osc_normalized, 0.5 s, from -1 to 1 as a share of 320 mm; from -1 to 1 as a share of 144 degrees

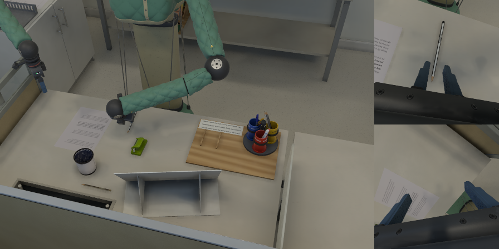R 563 -425 220, 0 0 -100, -78 -63 0, 110. L 608 16 68, -50 1 -87, 3 100 0, 27. Base. Camera 1947 601 1519, -67 -14 -72, -17 98 -3

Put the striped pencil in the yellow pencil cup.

[0.000, 0.001, 0.001, 0.000, 0.000, 0.000, -1.00, 0.003, 0.000, -0.105, 0.003, -0.001, 0.000, 0.50, 0.000, 0.000, 0.000]
